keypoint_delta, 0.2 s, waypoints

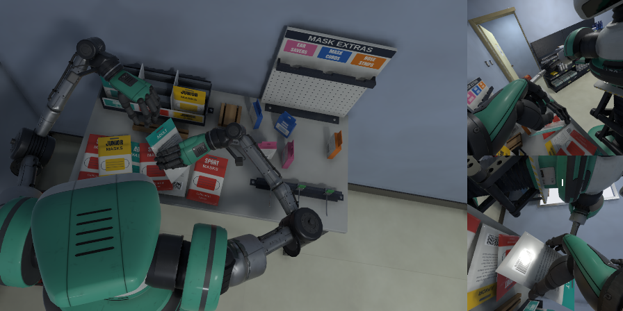R -49 1093 475, -64 70 32, -59 -19 -78, 96, tips 15 -14 122, 21 107 124, 4 107 124, -13 107 121, -28 101 103. L -133 917 491, 23 87 -44, -85 40 34, 21, tips 15 -29 124, 21 -65 125, 4 -65 125, -12 -65 121, -28 -67 109. Base. Camera 2043, 12 91 40, 99 -13 0

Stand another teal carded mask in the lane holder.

R499498503467474502493483496t499525505i499488504m501494501r501496501 L500500500504498498496502502t500500500i500500500m500500500r500500500l500500500 B500500500
